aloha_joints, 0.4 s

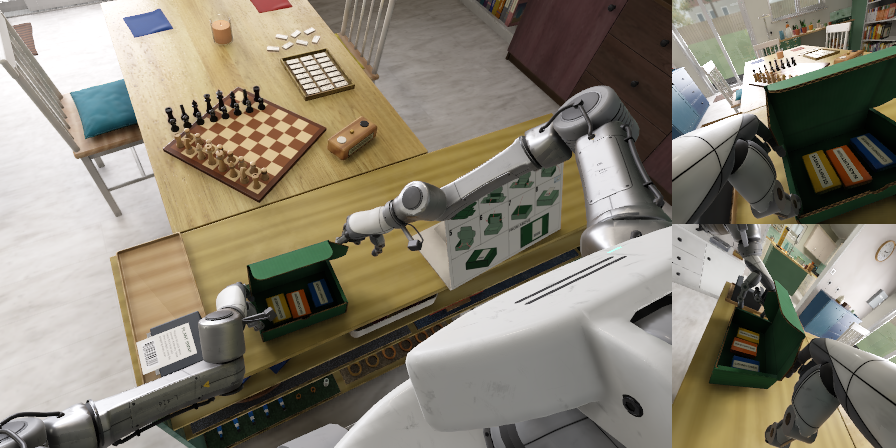R joints 70 58 -118 100 -33 -5 111, 534 -157 874, 2 4 -100, 51 86 5, 49, tips 11 5 134, 15 94 135, 7 47 80, -11 43 71. L joints 37 51 -88 112 -4 -51 115, 507 118 827, -1 -34 -94, -100 -3 2, 38, tips 12 -12 134, 17 -86 135, 7 -47 74, -11 -44 66. Torso joints 845. Base. Camera 73 176 1779, 50 -29 -82, -43 -90 6
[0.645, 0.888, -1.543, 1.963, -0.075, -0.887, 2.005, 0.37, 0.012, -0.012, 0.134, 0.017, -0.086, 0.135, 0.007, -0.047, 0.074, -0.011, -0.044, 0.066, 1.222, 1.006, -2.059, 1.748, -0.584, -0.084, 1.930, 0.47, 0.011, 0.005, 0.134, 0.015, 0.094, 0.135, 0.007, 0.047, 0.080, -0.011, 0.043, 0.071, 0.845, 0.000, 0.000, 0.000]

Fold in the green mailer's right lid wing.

[0.630, 0.871, -1.542, 1.935, -0.093, -0.878, 2.013, 0.23, 0.012, -0.016, 0.134, 0.016, -0.085, 0.135, 0.007, -0.047, 0.075, -0.011, -0.044, 0.067, 1.284, 0.922, -2.225, 1.923, -0.471, -0.544, 2.094, 0.50, 0.011, 0.005, 0.134, 0.018, 0.099, 0.135, 0.007, 0.048, 0.080, -0.011, 0.043, 0.071, 0.845, 0.000, 0.000, 0.000]
